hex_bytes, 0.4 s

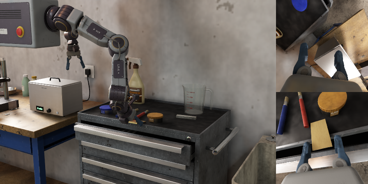R -22 474 1493, 37 69 62, 86 0 -51, 62. L -344 264 1827, 10 99 -9, -99 9 -10, 72. Base. Camera 603, 0 22 98, 100 0 0

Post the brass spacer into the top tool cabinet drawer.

800800800800800800B57800800800800800800000800800800
